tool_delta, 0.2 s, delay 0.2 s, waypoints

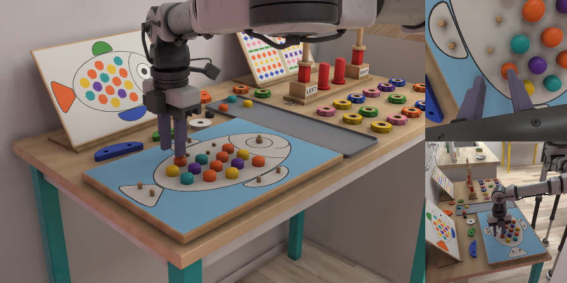R -77 381 865, -1 100 0, 69 0 -73, 31. Base. Camera 1200, 0 40 92, 100 1 0

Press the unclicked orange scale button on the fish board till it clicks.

R501499514500500500500 B500500500
